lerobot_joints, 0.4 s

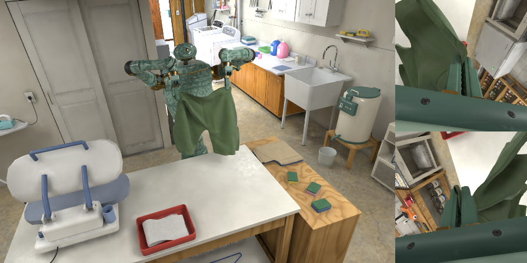R joints 136 33 -109 97 -111 91 -55, 522 -163 585, 57 -2 -82, -82 2 -57, 4. L joints 129 38 -98 96 123 -88 173, 522 142 592, 56 -18 -81, 82 -1 57, 3. Torso joints 511. Base. Camera 1886 -350 1162, -84 18 -51, 25 96 -8
{"right_j1.pos": 136.2, "right_j2.pos": 33.5, "right_j3.pos": -109.0, "right_j4.pos": 96.8, "right_j5.pos": -110.7, "right_j6.pos": 91.3, "right_j7.pos": -55.0, "right_grip.pos": 3, "left_j1.pos": 128.8, "left_j2.pos": 37.6, "left_j3.pos": -98.2, "left_j4.pos": 96.4, "left_j5.pos": 122.7, "left_j6.pos": -88.3, "left_j7.pos": 173.1, "left_grip.pos": 3, "t1.pos": 511.1, "forward.pos": 0.0, "left.pos": 0.0, "turn_left.pos": 0.0}

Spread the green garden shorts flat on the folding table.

{"right_j1.pos": 136.3, "right_j2.pos": 33.5, "right_j3.pos": -108.9, "right_j4.pos": 96.8, "right_j5.pos": -110.7, "right_j6.pos": 91.3, "right_j7.pos": -54.9, "right_grip.pos": 0, "left_j1.pos": 128.8, "left_j2.pos": 37.7, "left_j3.pos": -98.2, "left_j4.pos": 96.6, "left_j5.pos": 122.6, "left_j6.pos": -88.2, "left_j7.pos": 173.2, "left_grip.pos": 0, "t1.pos": 511.2, "forward.pos": -0.1, "left.pos": 0.2, "turn_left.pos": 0.0}
